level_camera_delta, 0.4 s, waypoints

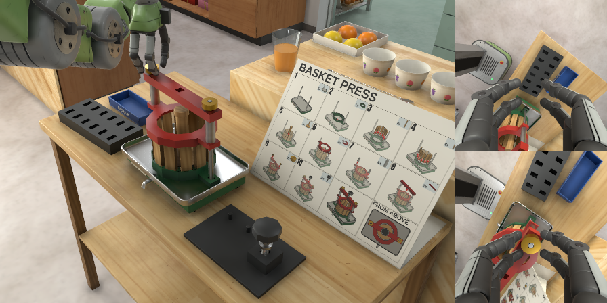R -174 471 1007, 0 100 -1, 25 1 97, 29, tips 18 -22 147, 18 23 147, -18 23 146, -18 -22 147. L -404 444 1094, 0 100 -1, 26 1 97, 32, tips 18 24 147, 18 -24 146, -18 -24 147, -18 24 147. Base. Camera 728, 0 58 81, 100 -1 0

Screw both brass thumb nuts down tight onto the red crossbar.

R500499499500422501499t500500500i500500501m500500500r500500500 L500500500500500500499t500500500i500500500m500500500r500500500 B500500500
